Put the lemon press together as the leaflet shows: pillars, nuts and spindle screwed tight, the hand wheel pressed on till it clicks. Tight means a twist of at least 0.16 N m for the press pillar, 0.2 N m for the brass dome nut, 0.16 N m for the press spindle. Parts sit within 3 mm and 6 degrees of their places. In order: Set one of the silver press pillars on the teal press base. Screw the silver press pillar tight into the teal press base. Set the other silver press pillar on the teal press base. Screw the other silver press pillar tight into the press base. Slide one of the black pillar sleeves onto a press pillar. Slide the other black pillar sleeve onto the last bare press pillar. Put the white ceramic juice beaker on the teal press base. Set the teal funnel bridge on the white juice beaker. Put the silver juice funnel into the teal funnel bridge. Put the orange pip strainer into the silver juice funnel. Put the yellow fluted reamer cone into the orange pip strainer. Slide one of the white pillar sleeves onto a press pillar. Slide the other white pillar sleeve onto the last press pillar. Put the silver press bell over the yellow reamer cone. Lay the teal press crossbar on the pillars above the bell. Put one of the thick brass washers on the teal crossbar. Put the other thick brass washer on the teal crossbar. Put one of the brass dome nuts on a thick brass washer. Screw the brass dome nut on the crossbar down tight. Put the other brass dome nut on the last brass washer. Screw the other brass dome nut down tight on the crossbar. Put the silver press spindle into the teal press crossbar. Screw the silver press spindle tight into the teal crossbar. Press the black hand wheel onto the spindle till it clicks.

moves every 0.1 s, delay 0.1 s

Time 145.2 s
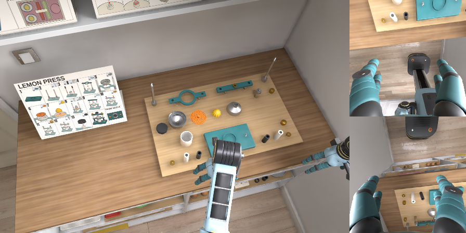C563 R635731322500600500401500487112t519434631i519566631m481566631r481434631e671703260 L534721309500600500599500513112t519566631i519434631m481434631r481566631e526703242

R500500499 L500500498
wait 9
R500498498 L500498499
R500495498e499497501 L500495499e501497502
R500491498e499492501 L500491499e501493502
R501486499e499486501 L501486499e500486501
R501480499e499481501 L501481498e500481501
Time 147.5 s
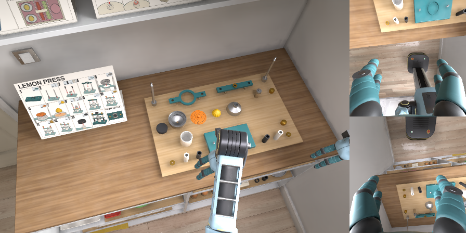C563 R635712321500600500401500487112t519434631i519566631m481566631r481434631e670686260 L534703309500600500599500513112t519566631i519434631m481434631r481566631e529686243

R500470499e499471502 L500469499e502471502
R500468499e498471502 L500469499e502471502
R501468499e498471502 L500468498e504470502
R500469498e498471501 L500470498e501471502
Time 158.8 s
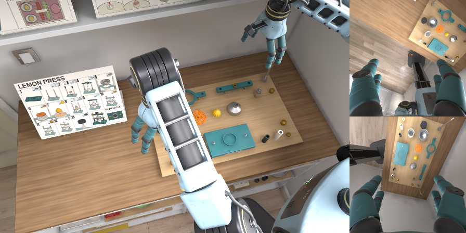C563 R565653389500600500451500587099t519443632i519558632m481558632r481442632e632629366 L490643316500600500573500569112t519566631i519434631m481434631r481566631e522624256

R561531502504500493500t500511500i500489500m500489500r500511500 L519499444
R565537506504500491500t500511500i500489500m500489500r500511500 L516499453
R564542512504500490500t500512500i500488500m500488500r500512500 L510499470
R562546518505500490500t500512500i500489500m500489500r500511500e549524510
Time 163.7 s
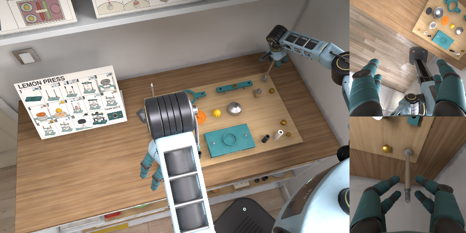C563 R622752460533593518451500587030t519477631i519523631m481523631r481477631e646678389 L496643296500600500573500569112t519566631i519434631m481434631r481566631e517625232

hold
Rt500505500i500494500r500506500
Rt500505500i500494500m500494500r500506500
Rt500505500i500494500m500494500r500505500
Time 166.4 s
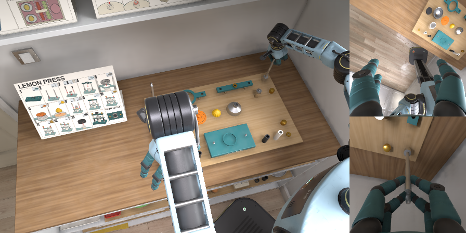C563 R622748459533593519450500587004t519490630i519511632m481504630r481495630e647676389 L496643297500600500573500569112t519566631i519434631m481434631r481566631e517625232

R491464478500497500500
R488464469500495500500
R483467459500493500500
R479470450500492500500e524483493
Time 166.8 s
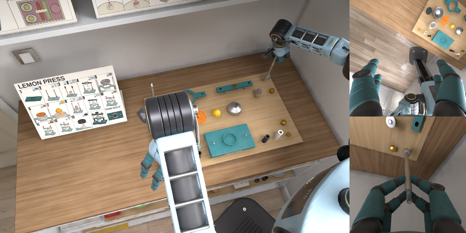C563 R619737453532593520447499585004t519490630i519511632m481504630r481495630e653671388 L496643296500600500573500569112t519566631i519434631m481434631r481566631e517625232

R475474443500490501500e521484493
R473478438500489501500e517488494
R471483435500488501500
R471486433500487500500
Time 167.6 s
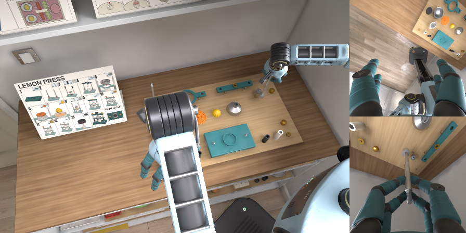C563 R603727417525592529428497569004t519490630i519511632m481504630r481495630e664665385 L496643296500600500573500569112t519566631i519434631m481434631r481566631e517625232

R470500432500487501500e479488502
R471504432500487501500
R472509435499488500500
R474514439499489500500
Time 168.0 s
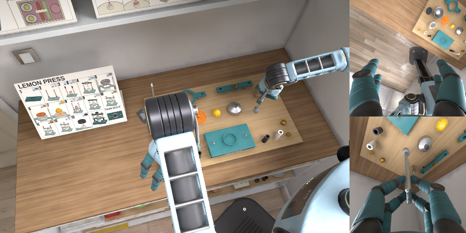C563 R593727397519592533419496559004t519490630i519511632m481504630r481495630e659661385 L496643296500600500573500569112t519566631i519434631m481434631r481566631e517625232

R478519447499491500500
R481522455499493501500
R487523466
R491521476499497501500
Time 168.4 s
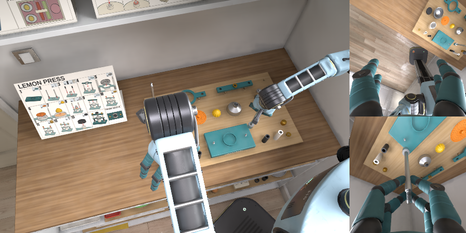C563 R586732381517592535414496551004t519490630i519511632m481504630r481495630e648660386 L496643296500600500573500569112t519566631i519434631m481434631r481566631e517625233

R495518485
R498513492
R500508496
hold
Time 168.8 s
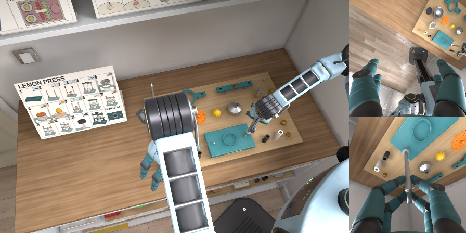C563 R584738376516592535413496549004t519490630i519511632m481504630r481495630e642662387 L496643296500600500573500569112t519566631i519434631m481434631r481566631e517625232

hold
hold
Rt499531480i501452453
hold
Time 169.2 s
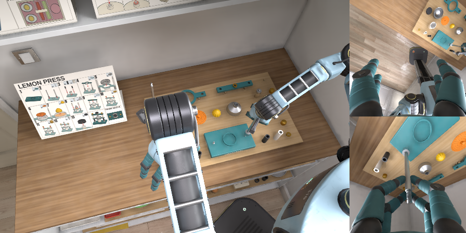C563 R584739376515593535413496549004t519490630i519511632m481504630r481495630e642662387 L496643296500600500573500569112t519566631i519434631m481434631r481566631e517625232

hold
hold
hold
hold
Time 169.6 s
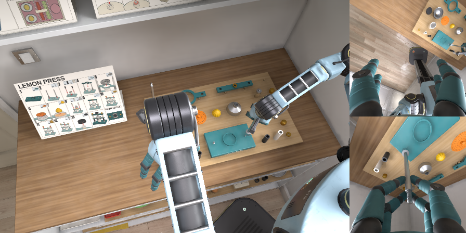C563 R584739376515593535413496549004t518490630i519511632m481504630r481495630e642663387 L496643296500600500573500569112t519566631i519434631m481434631r481566631e517625232

hold
R501499500
hold
hold
hold
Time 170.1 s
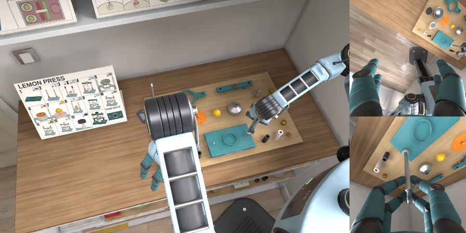C563 R584739376515593535413496549004t518490630i519511632m481504630r481495630e642663387 L496643296500600500573500569112t519566631i519434631m481434631r481566631e517625232

R501501499
R501502499500500501500
R501503499
R501503499
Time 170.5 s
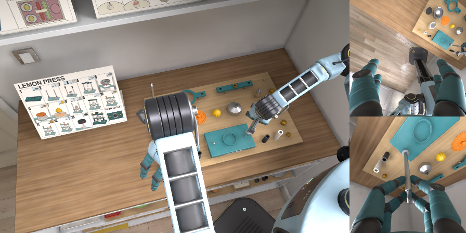C563 R584739377515593535413496549004t518490630i519511632m481504630r481495630e642663387 L496643296500600500573500569112t519566631i519434631m481434631r481566631e517625232

R501503499501500501500
R501504499
R501506499t501531481i500452452
R501509499
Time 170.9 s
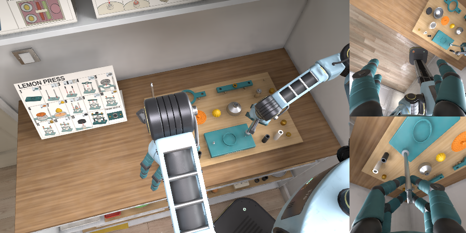C563 R584741377514593535413495549004t518490630i519511632m481504630r481495630e642663387 L496643296500600500573500569112t519566631i519434631m481434631r481566631e517625232

R501512500
R502512500
R502509500
hold
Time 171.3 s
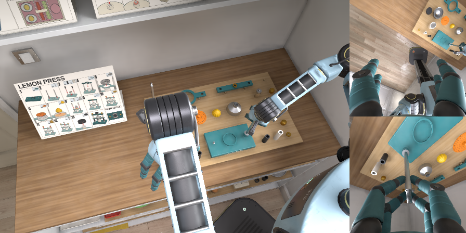C563 R585744377514592535413495549004t519490630i519510632m481504630r481495630e641665387 L496643296500600500573500569112t519566631i519434631m481434631r481566631e517625232

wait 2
R501501500
hold
R501502500t500524486i500459467m500466472r500534472
R501502500500499500500t500509497i500483492m500487493r500513493
Rt500499500i500501500m500501500r500499500
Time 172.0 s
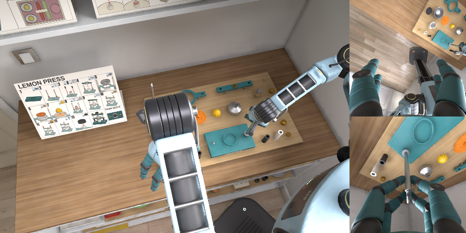C563 R585745377514593535413494549004t519490630i519511632m481504630r481495630e641665387 L496643296500600500573500569112t519566631i519434631m481434631r481566631e517625233

Rt500497500i500503500m500503500r500497500
Rt500495500i500505500m500505500r500495500
R501501501496500502500t500489500i500510499m500513500r500488500
R502500501492501504500t500489500r500488500
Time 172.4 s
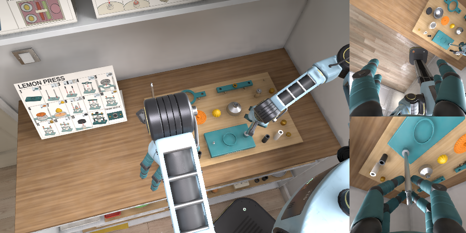C563 R585746377514593535413495548013t519485630i519515632m481509630r481491630e641666387 L496643296500600500573500569112t519566631i519434631m481434631r481566631e517625233

R502500501489502505500t500495500i500505499m500510500
R503500501488502505500r500495501e520502500
R502500501487501506500t500502501
R502500501487500506500t500503501i500497500m500499501r500501501
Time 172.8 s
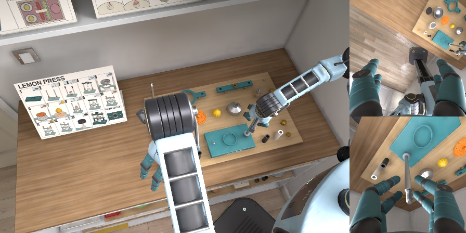C563 R585746377510596525414496550027t519478630i519521631m481520631r481480631e647667388 L496643296500600500573500569112t519566631i519434631m481434631r481566631e517625232

R501501501486500506500t500503499i500493498m500494498r500506498
R501501501486500506500t500512496i500480493m500480493r500520492
R501501501486500506500t500505500i500496500m500496500r500505500
R502501501487501505500i500499502m500499502r500501502
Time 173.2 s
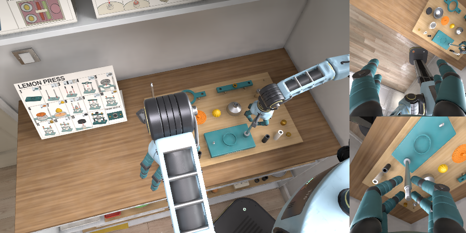C563 R585746377504599510414498551010t519486629i519512629m481510628r481490628e653668387 L496643296500600500573500569112t519566631i519434631m481434631r481566631e517625232

R502500500491500504500t500497502i500504502m500504503r500496503
Rt500513494i500480491m500481491r500518491
Rt500526485i500462474m500463474r500537474
Rt500531479i500456463m500459464r500541464
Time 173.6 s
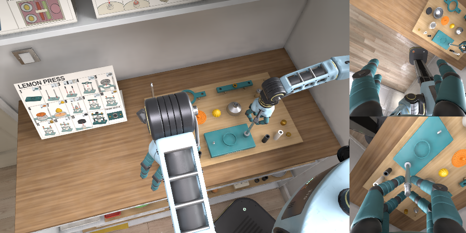C563 R585747378500600500414500551006t519489629i519511630m481506628r481494628e658670387 L496643296500600500573500569112t519566631i519434631m481434631r481566631e517625232

Rt500527483i500459466m500465470r500535470
R501499499t500526484i500460468m500466471r500534471
R501499499500504500500t500525485i500461469m500467473r500533473
R504499496500525500500t500523487i500464473m500469476r500531476
R506499493500549500500t500518491i500470481m500476484r500524484
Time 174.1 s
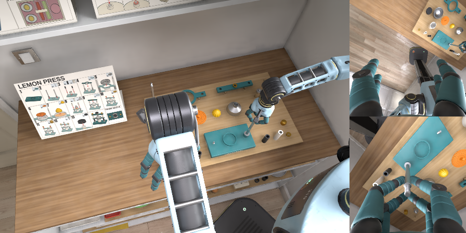C563 R585747378500600500414500551004t518490628i519510629m481505627r481495627e658670387 L496643296500600500573500569112t519566631i519434631m481434631r481566631e517625232

R507499490500568500500t500512495i500477488m500483491r500517491e503499499
R507499488499577500500i500478488e503499499
R504500487499581500500t500516493i500474485m500479487r500521487e502499500
R502500486500582500500t500518491i500470482m500476484r500524484e497498500
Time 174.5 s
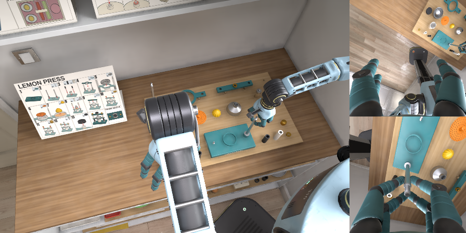C563 R587747375500600500457500590006t518489629i519511630m481505628r481495628e660670387 L496643296500600500573500569112t519566631i519434631m481434631r481566631e517625232

R499500486500583500500t500520489i500468479m500473481r500527481
R496500487500583500500t501522488i500466476m500471479r500529479
R493500488500583500500t501523487i500465475m500470477r500530477
R491500490500583500500i500466476m500471478r500529478
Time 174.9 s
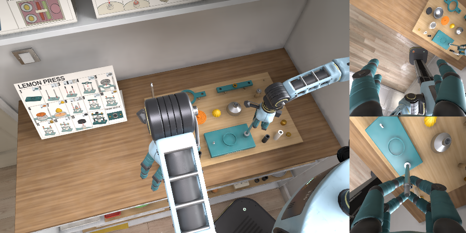C563 R587747371500600500542500591005t518489629i519510630m481505628r481495628e659670387 L496643296500600500573500569112t519566631i519434631m481434631r481566631e517625233

R489500493500583500500t500522488m500471479e486498503
R487500496500583500500r500528479e485496503
R487500499500583500500e484496502
R487500502500583500500e486499502
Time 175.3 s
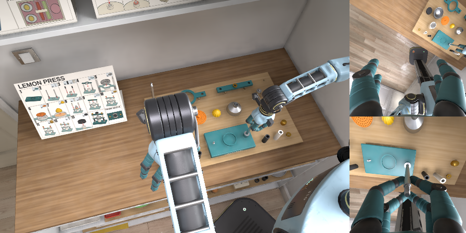C563 R584747369500600500597500526005t518489629i519510630m481505628r481495628e655670387 L496643296500600500573500569112t519566631i519434631m481434631r481566631e517625233

R488500504501583500500i500467477m500472479e488499502
R489500507501583501500e489499501
R491500510501583500500e492499501
R494499512500583501500t501521489i499467477m500472480r500528480e495500500
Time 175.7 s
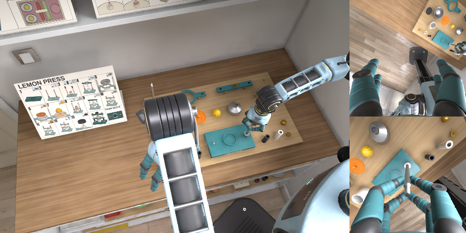C563 R580747369500600500582500442005t518489629i519510630m481505628r481495628e650669388 L496643296500600500573500569112t519566631i519434631m481434631r481566631e517625232

R497499513500583501500e498500500
R500500514500583501500
R503500514500583500500
R506500513500583500500
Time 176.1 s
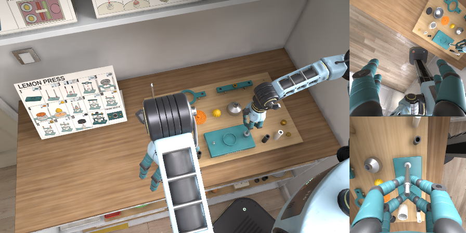C563 R578747373500600500507500400005t518489629i519510630m481505628r481495628e650669388 L496643296500600500573500569112t519566631i519434631m481434631r481566631e517625232

R509500512500583500500e507500499
R511500509500579500500t501516492i499474484m500479486r500521486e509500499
R509500506500558500500t500505498i500491496m500492496r500508496e506498499
R506500502500530500500t500499500i500501500m500501500r500499500
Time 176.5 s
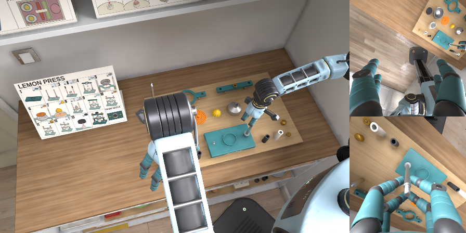C563 R579747377500600500428500430005t518489629i519510630m481505628r481495628e652670388 L496643296500600500573500569112t519566631i519434631m481434631r481566631e517625232

R501500498500490500500t500497500i500503500m500503500r500497500
R496500494500456500500t500496500i500503500m500503500r500497500
R493500491500433500500
R493499489500422500500t500501500e490500501
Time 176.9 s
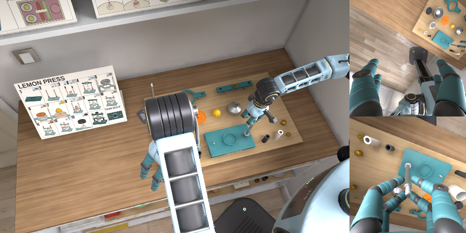C563 R580747377500600500422500438012t518486629i519514630m481508628r481492628e652670388 L496643296500600500573500569112t519566631i519434631m481434631r481566631e517625232

R495499487500418500500t500501500i500501500m500504500r500496500e492498501
R499499486500416500500t500499501i500502500m500507501r500493501e494498500
R502499486501416500500t500497502i500503501m500507502r500493502e497498500
R505500487501416500500t500496501m500506502r500494502
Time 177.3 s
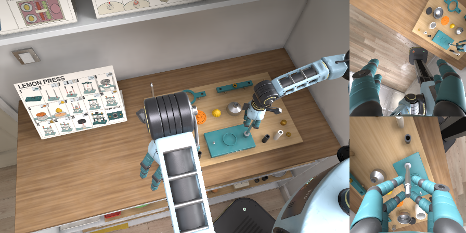C563 R578747374500600500494500400013t518486629i519515630m481511629r481488629e650669388 L496643296500600500573500569112t519566631i519434631m481434631r481566631e517625232

R507499488500416500500t500497501i500502501m500504502r500496502
R509500490500416500500m500503501r500497501
R512500491500416500500e509500499
R513500494500416500500i500501500e512499499
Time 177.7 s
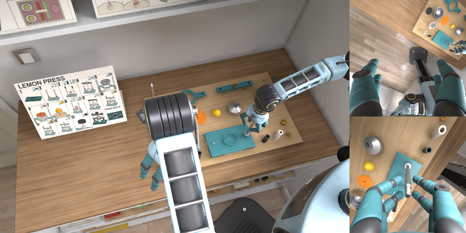C563 R579747370500600500574500433019t518482631i519518631m481517631r481483631e651670388 L496643296500600500573500569112t519566631i519434631m481434631r481566631e517625232

R514499497500416500500e511499498
R514499500500416500500e513501498
R514499503500416500500e515502498
R513500505500416500500e514503498
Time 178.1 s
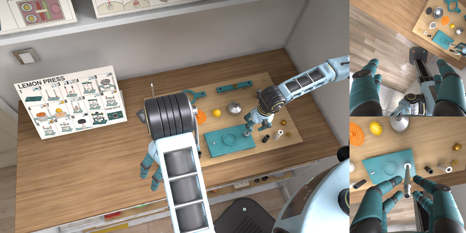C563 R583747369500600500599500516020t518482631i519518631m481518631r481482631e654670387 L496643296500600500573500569112t519566631i519434631m481434631r481566631e517625232

R511500508500416500500e513502498
R509500509500416500500e509501498
R506500511500416500500e505500498
R503499512500416500500
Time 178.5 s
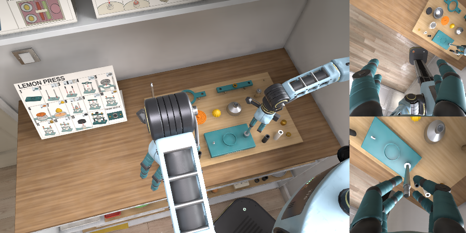C563 R587747371499600500550500587021t518482631i519519631m481518631r481482631e659670387 L496643296500600500573500569112t519566631i519434631m481434631r481566631e517625232

R500499513501416500500
R497499512501416500500t501505500i500495500m500496500r500505500
R494500511501416500500e493500502
R493500509500420500500t500505500i500495500m500496500e491498502
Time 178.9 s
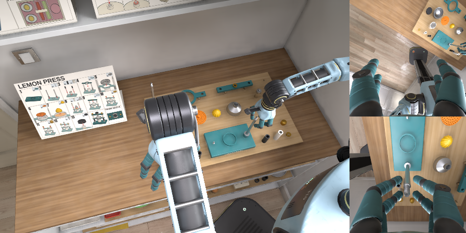C563 R587747375500600500464500593019t518482631i519518631m481518631r481482631e660671387 L496643296500600500573500569112t519566631i519434631m481434631r481566631e517625233

R494499506500441500500t500504500i500495500m500496500r500504500
R496500502500465500500t500504498i500495498m500495498r500505498
Rt500511495i500482492m500483492r500518492
Rt500519490i500472483m500473484r500527484
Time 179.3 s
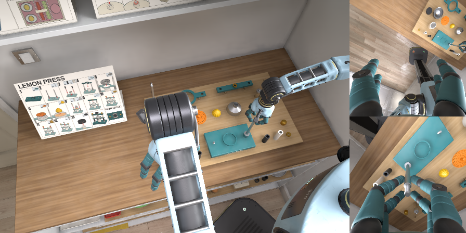C563 R585747378500600500412500548009t519487631i519513631m481513631r481488631e658670387 L496643296500600500573500569112t519566631i519434631m481434631r481566631e517625232

R501499499t500519490i500471482m500475485r500525484
Rt500520490i500471483r500522486
Rt500519490
Ri500471482
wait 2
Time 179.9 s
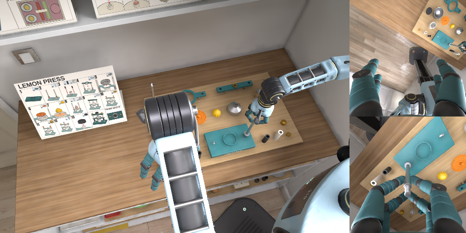C563 R585747378500600500410500544005t519489630i519511630m481505627r481495627e658670387 L496643296500600500573500569112t519566631i519434631m481434631r481566631e517625232

R501498499
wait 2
R504498496500524500500
R507498493500549500500
R508498490500570500500e506500499
R508498488500579500500e506500499
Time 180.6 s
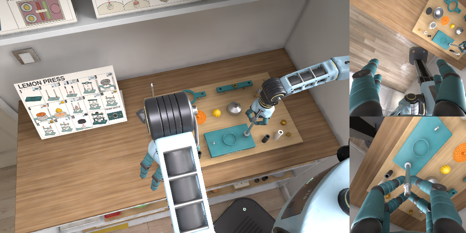C563 R586747377500600500426500567005t519489630i519511630m481505627r481495627e658670387 L496643296500600500573500569112t519566631i519434631m481434631r481566631e517625232

R505498486500583500500e501498499
R503498486500584500500e500499500 Le502499502
R500498486500584501500e495498500
R497498486500584501500
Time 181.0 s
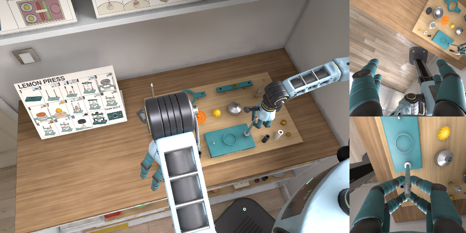C563 R587747373500600500503500600005t519489630i519511630m481505627r481495627e659670387 L496643296500600500573500569112t519566631i519434631m481434631r481566631e517625233

R494498487500585501500
R491498489500585501500
R489498492500585500500e486498503
R488498495500584500500e484497502
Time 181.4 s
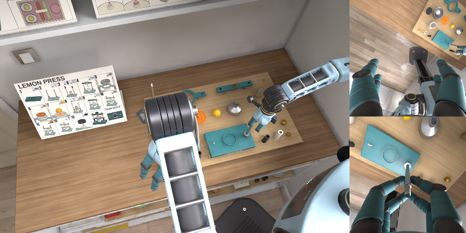C563 R585747369500600500580500560005t518489630i519511630m481505627r481495627e657670387 L496643296500600500573500569112t519566631i519434631m481434631r481566631e518624232

R487498497500584500500e484496502
R488498501500584501500e487497501
R488498504501585501500
R489498506501585501500
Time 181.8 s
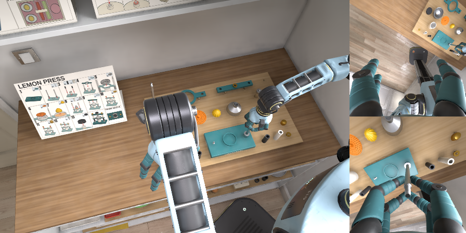C563 R581747369500600500597500476005t518489630i519511630m481505627r481495627e652669388 L496643296500600500573500569112t519566631i519434631m481434631r481566631e518624232

R491498509501585500500
R494498511500584500500e492498500
R496498512500584500500
R499498513500584500500
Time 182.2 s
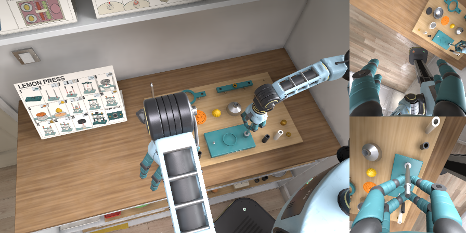C563 R578747371500600500541500409005t518489630i519511630m481505627r481495627e650670388 L496643296500600500573500569112t519566631i519434631m481434631r481566631e518624232

R503498513500585500500
R506498512500585500500
R508498511500584500500e507499499
R510498509500580500500t500514494i500478488m500484491r500517491
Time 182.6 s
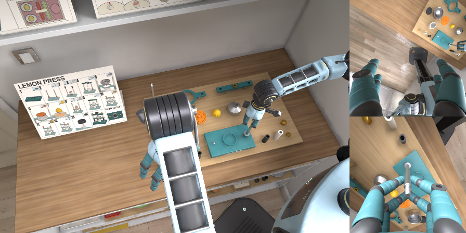C563 R578748376500600500455500411005t518489630i519511630m481505627r481495627e651670388 L496643296500600500573500569112t519566631i519434631m481434631r481566631e518624232

R509498505500559500500t500505498i500492496m500494497r500506497
R505498502500530499500t500499500i500501500m500501500r500499500
R500498498500490499500t500497500i500503500m500503500r500497500
R495499494500456499500t500496500i500503500m500504500r500496500
